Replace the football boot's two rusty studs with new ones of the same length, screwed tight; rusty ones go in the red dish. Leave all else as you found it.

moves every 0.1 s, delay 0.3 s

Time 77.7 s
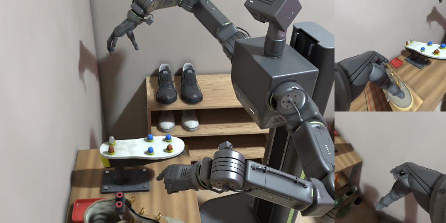C536 R463664572500600500404500473081t513490603i518589604m503590605r489590602l476588586e531638637 L504680423497592540594517470060t513511603i513412604m505463562r491466556l482467551e595674399

L462488586485529507500e429468526
Re499500499 L471488576482525506500e439461529
L478488564481521506500e451457529
L484490550482517505500e462461527
L489492538484513505500e472465524
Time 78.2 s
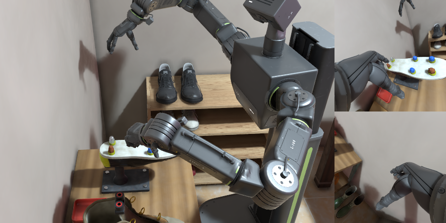C536 R463664573500600500404500473081t513490603i518589604m503590605r489590602l476588586e531638637 L485678456504596526571516431060t513511603i513412604m505463562r491466556l482467551e567669406

L493494526488510504500e480475519
L497496515492506502500e488483513
L499498507496503501500
hold
L501499500
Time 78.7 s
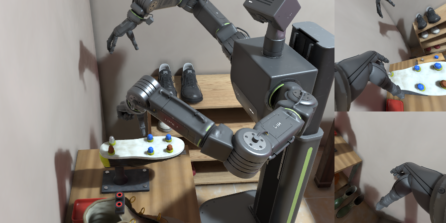C536 R463664573500600500404500473081t513490603i518589604m503590605r489590602l476588586e531638637 L479675474501600502553502415060t513511603i513412604m505463562r491466556l482467551e551653416

hold
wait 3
L503499499
hold
hold
hold
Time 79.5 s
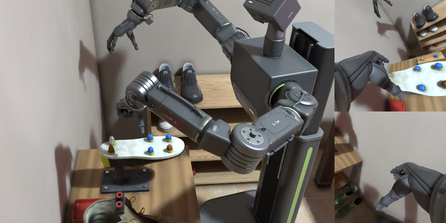C536 R463664573500600500404500473081t513490603i518589604m503590605r489590602l476588586e531638637 L479675475500600500551500414060t513511603i513412604m505463562r491466556l482467551e550651418

hold
L496503498t500495501i500506501
L491506497t500489501i500511501
L487509496500499500500t500488501i500512501
L486511495t500487500i500509499
L486511495500498501500t500488500i500509499
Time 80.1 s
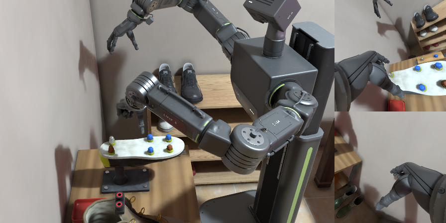C536 R463664573500600500404500473081t513490603i518589604m503590605r489590602l476588586e531638637 L478675475500600500551500414052t513505604i513418606m505463562r491466556l482467551e550652418

L486511495500498501500t500488500i500511500
L486510495500497501500t500494500i500506500r500500499l500500499
L486511494499497500500t501479496i501520496m500500498r500500498l500500498
L486511494499497500500t500499500i500503500m500501500r501500500l500500499
L486512495500497500500t500499500i500502500r500500501
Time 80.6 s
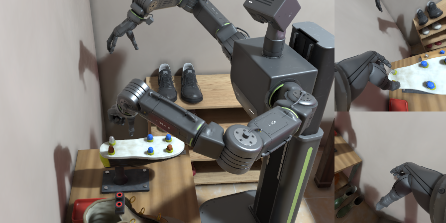C536 R463664573500600500404500473081t513490603i518589604m503590605r489590602l476588586e531638637 L471680473500600500553500415026t513488605i513434605m505463562r491466556l482467550e547654421

L487512495500497501500t499506501i499493501m500500501r500500501l500500501
L487513496500497501500
L488513496500497501500
L489514496500497500500
L491515496
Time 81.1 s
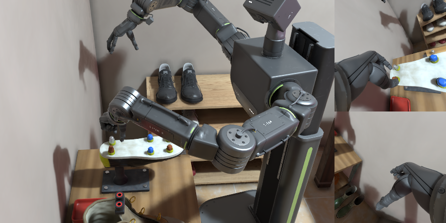C536 R463664573500600500404500473081t513490603i518589604m503590605r489590602l476588586e531638637 L465685471500600500557500418019t513483604i513439605m505464562r492466556l482467550e544656423

L493516497e495505505
L496518498
L498517499
L499514499
L499509500
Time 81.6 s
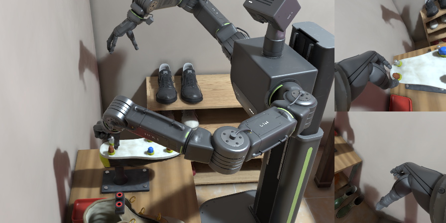C536 R463664573500600500404500473081t513490603i518589604m503590605r489590602l476588586e531638637 L461692470500600500559500419021t512484604i513437605m505463562r492466556l482467550e542659425

L500505500
L500503500
hold
hold
hold
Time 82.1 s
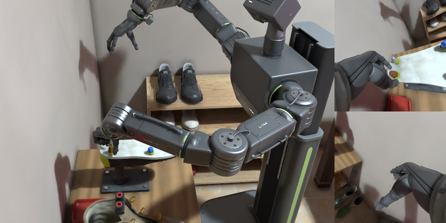C536 R463664573500600500404500473081t513490603i518589604m503590605r489590602l476588586e531638637 L460696470500600500559500419021t512484604i513437605m505463562r492466556l482467550e541661425

L501500499500499501500t500497500i500502500
L501502499t500491500i500507500
Lt500488500i500511500
Lt500489500i500511500
Lt500499500i500504500
Lt501490497i501509497m500500498r500500499l500500499
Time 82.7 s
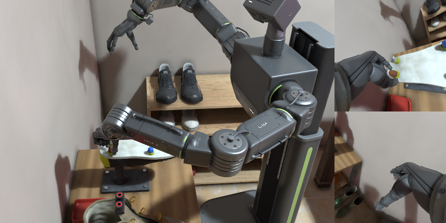C536 R463664573500600500404500473081t513490603i518589604m503590605r489590602l476588586e531638637 L459697469500600500560500420014t512479604i513441605m505464562r492466556l482467550e541661425

Lt503479491i504519491m500500497r500500497l501500498
Lt504472487i505525487
L502499500m500500497l501500498
Lt503473487i503525487m500500497r500500498l500500498
Lt511474487
Lt512474487
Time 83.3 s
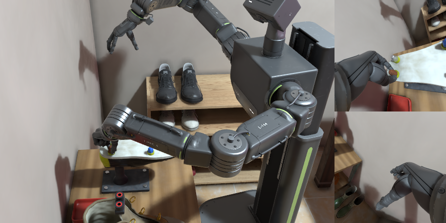C536 R463664573500600500404500473081t513490603i518589604m503590605r489590602l476588586e531638637 L459697469500600500560500420003t513472604i514449604m505463560r492466553l482467548e542661425

hold
hold
hold
Li504526487
hold
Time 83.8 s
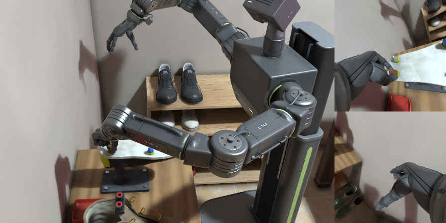C536 R463664573500600500404500473081t513490603i518589604m503590605r489590602l476588586e531638637 L459697469499600500560500420003t516472604i514449604m505463557r492466552l482467546e542661425

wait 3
L503499500500477499500
L503499500500454499500
L504499501500437500500e513473489
L504499501500431501500e505470499
L504499503501429502500e496471510
L503498504501433502500
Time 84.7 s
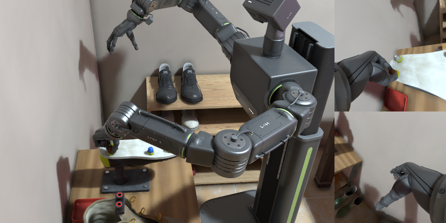C536 R463664573500600500404500473081t513490603i518589604m503590605r489590602l476588586e531638637 L459697469501600499580498441003t517471604i513448604m505463557r492466552l482467546e543660423

L502498504500451502500
L501498504500473502500
hold
hold
hold
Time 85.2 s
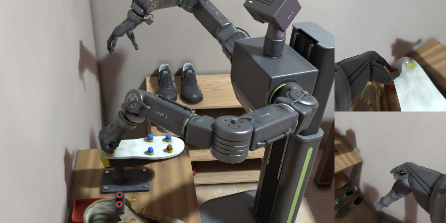C536 R463664572500600500404500472081t513490603i518589604m503590605r489590602l476588586e531638637 L460697468500600500597500524000t525469603i513449604m505463557r492466552l482467546e543649426

hold
L500498505500501500500t499487495i502513495
L500498505500502500500t499500500i500500501
L499498505500503500500t500501500i500499500
L500499505500503500500t500501500i500499500
L501500503500503500500t500502500i500500499
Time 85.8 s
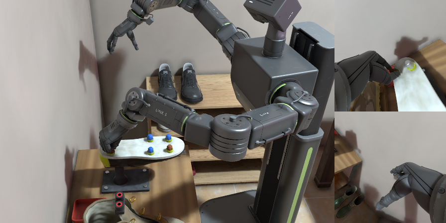C536 R463664572500600500404500473081t513490603i518589604m503590605r489590602l476588586e531638637 L460697468500600500596500529001t526470603i513450604m505464557r492466552l482467546e542649427

L502500501500505500500t500503500i500499499
L502499499500513500500t496508501i500495500m500500502r500500502l500500501
L502499499500521500500t492507501i500493500
L501499499500521500500t491506501r500500503l500500503
L501499499500516500500t493503501i500499501m500500504l500500501
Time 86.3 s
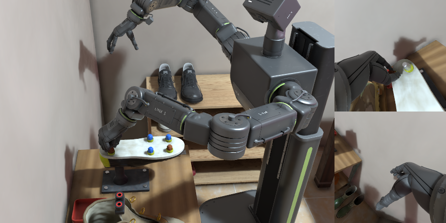C536 R463664573500600500404500473081t513490603i518589604m503590605r489590602l476588586e531638637 L460697470500600500597500523006t525473603i513445604m505463557r492466552l482467546e542649426

Lt495502501l500500501
Lt497501500r500500501l500500501
Li500501500
Lt499500500
hold
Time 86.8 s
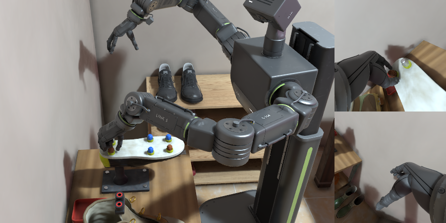C536 R463664573500600500404500473081t513490603i518589604m503590605r489590602l476588586e531638637 L460697470500600499600500501016t514481605i513440606m505464562r492466555l482467549e544651424

hold
L501500511
L502500520
L509499520e496496506
L516499508500501500500e504495497
L515499482e516497484
L508499460
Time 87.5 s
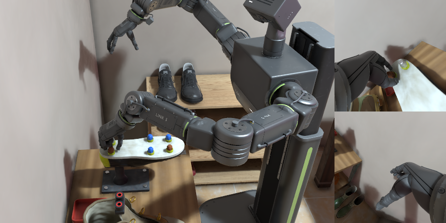C536 R463664573500600500404500473081t513490603i518589604m503590605r489590602l476588586e531638637 L460697474500600500600500501016t513481605i513441606m505464562r492467555l482467550e543651426

L489500461
L473500476
L474500510i499505499
L486499538i500501500
L510499539e491494512
